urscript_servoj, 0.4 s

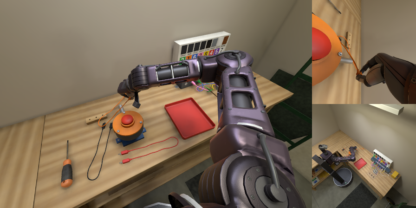R joints 98 60 -106 116 49 -56 26, 537 -218 142, 27 -36 -89, 80 60 0, 1, tips 18 30 104, 16 49 105, 5 38 53, -8 36 47, -18 36 42. Torso joints 673. Base. Head -37 46. Camera 116 -51 546, 55 -42 -72, -60 -80 0
servoj([1.7062, 1.0461, -1.8426, 2.0253, 0.8503, -0.9694, 0.4564])
rq_move(251)
set_thumb([0.018, 0.030, 0.104])
set_index([0.016, 0.049, 0.105])
set_middle([0.005, 0.038, 0.053])
set_ring([-0.008, 0.036, 0.047])
set_little([-0.018, 0.036, 0.042])
set_torso([0.673])
set_base([0.000, 0.000, 0.0000])
set_head([-0.6441, 0.8029])

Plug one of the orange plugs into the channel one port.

servoj([1.7057, 1.0504, -1.8432, 2.0236, 0.8528, -0.9650, 0.4529])
rq_move(255)
set_thumb([0.017, 0.048, 0.097])
set_index([0.016, 0.029, 0.096])
set_middle([0.005, 0.038, 0.052])
set_ring([-0.009, 0.035, 0.047])
set_base([-0.001, -0.004, -0.0002])
